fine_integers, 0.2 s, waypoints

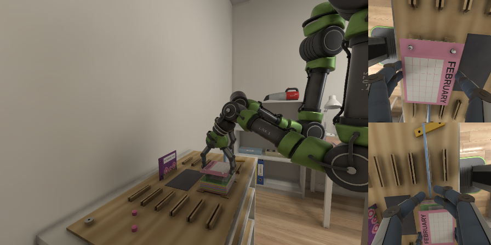R 458 -66 137, 0 -14 -99, -100 0 0, 15, tips 0 -17 145, 12 16 147, -12 15 146. L 447 87 92, -1 0 -100, 100 -1 -1, 100, tips 0 58 146, 12 -59 147, -12 -59 148. Base. Camera 242 731 357, 48 -87 -11, -88 -48 -3
45841,-6643,13729,21462,-21477,1529,1482,0,-1665,14541,1152,1553,14684,-1152,1501,14618,44677,8731,9216,-22294,-22055,123,9953,0,5798,14632,1152,-5876,14740,-1151,-5854,14757,0,0,0

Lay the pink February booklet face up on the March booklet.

45893,-6736,10988,21466,-21476,1534,1330,0,-1468,14539,1152,1297,14686,-1152,1357,14616,44670,8740,6826,-22210,-22162,105,8474,0,4311,14735,1151,-4623,14846,-1151,-4611,14862,-22,-36,5
